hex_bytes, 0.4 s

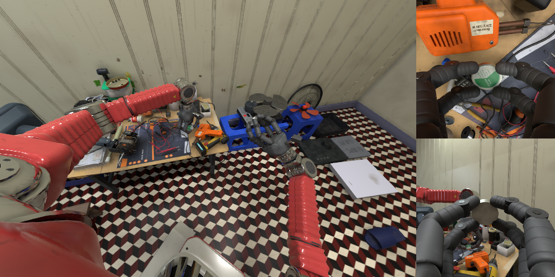R 171 355 370, -67 -42 61, 68 -5 73, 12, tips 19 -15 145, 18 14 145, -18 16 146, -18 -17 145. L -98 548 518, 0 100 0, -56 0 -83, 19, tips 19 19 130, 18 -16 130, -18 -15 130, -18 17 131. Camera 955, 0 78 63, 100 0 0

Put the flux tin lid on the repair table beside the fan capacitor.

800800800800800800FFF8008008008008008008008008008008008008067FC975800800800F89800800800800800800800800800800800800
